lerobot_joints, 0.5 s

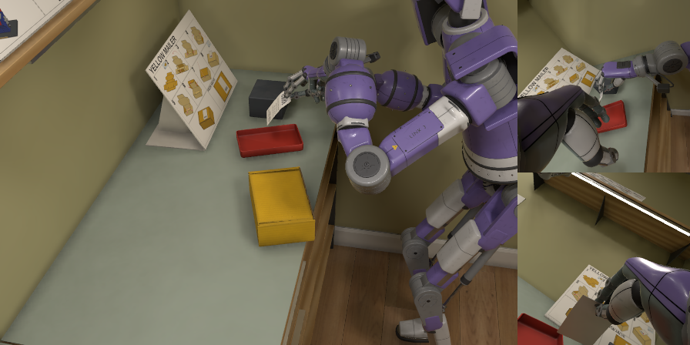R joints 2 9 5 128 11 -16 0, 478 -223 964, 82 2 -58, 58 1 82, 0, tips 15 42 124, 23 52 126, 7 53 125, -10 43 56. L joints 79 25 -50 128 60 -92 23, 382 -32 1051, 0 0 -100, -50 87 0, 43, tips 15 -18 124, 24 -76 125, 6 -76 125, -10 -40 66. Torso joints 462. Base. Camera 481 1386 1921, 5 -79 -61, -100 -3 -4
{"right_j1.pos": 2.2, "right_j2.pos": 9.0, "right_j3.pos": 5.4, "right_j4.pos": 127.6, "right_j5.pos": 11.3, "right_j6.pos": -16.2, "right_j7.pos": -0.5, "right_grip.pos": 0, "right_thumb_x.pos": 15.3, "right_thumb_y.pos": 41.8, "right_thumb_z.pos": 123.9, "right_index_x.pos": 23.2, "right_index_y.pos": 52.0, "right_index_z.pos": 125.5, "right_middle_x.pos": 6.5, "right_middle_y.pos": 53.4, "right_middle_z.pos": 124.6, "right_ring_x.pos": -9.9, "right_ring_y.pos": 43.0, "right_ring_z.pos": 55.9, "left_j1.pos": 78.6, "left_j2.pos": 24.6, "left_j3.pos": -50.5, "left_j4.pos": 128.1, "left_j5.pos": 60.4, "left_j6.pos": -92.4, "left_j7.pos": 22.7, "left_grip.pos": 44, "left_thumb_x.pos": 15.4, "left_thumb_y.pos": -18.2, "left_thumb_z.pos": 124.5, "left_index_x.pos": 24.1, "left_index_y.pos": -75.7, "left_index_z.pos": 125.4, "left_middle_x.pos": 5.9, "left_middle_y.pos": -75.9, "left_middle_z.pos": 125.1, "left_ring_x.pos": -9.8, "left_ring_y.pos": -40.3, "left_ring_z.pos": 66.1, "t1.pos": 462.3, "forward.pos": 0.0, "left.pos": 0.0, "turn_left.pos": 0.0}

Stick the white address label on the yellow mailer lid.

{"right_j1.pos": 2.2, "right_j2.pos": 9.2, "right_j3.pos": -6.2, "right_j4.pos": 127.4, "right_j5.pos": -14.8, "right_j6.pos": -15.5, "right_j7.pos": 20.5, "right_grip.pos": 0, "right_thumb_x.pos": 16.7, "right_thumb_y.pos": 53.5, "right_thumb_z.pos": 119.2, "right_index_x.pos": 21.6, "right_index_y.pos": 45.3, "right_index_z.pos": 122.6, "right_middle_x.pos": 5.9, "right_middle_y.pos": 48.2, "right_middle_z.pos": 122.2, "right_ring_x.pos": -9.9, "right_ring_y.pos": 43.0, "right_ring_z.pos": 55.8, "left_j1.pos": 78.5, "left_j2.pos": 24.6, "left_j3.pos": -50.5, "left_j4.pos": 128.1, "left_j5.pos": 60.4, "left_j6.pos": -92.3, "left_j7.pos": 22.7, "left_grip.pos": 44, "left_thumb_x.pos": 15.4, "left_thumb_y.pos": -18.1, "left_thumb_z.pos": 124.5, "left_index_x.pos": 24.1, "left_index_y.pos": -75.7, "left_index_z.pos": 125.4, "left_middle_x.pos": 6.1, "left_middle_y.pos": -75.6, "left_middle_z.pos": 125.8, "left_ring_x.pos": -9.7, "left_ring_y.pos": -40.3, "left_ring_z.pos": 66.2, "t1.pos": 462.7, "forward.pos": 0.0, "left.pos": 0.1, "turn_left.pos": 0.0}
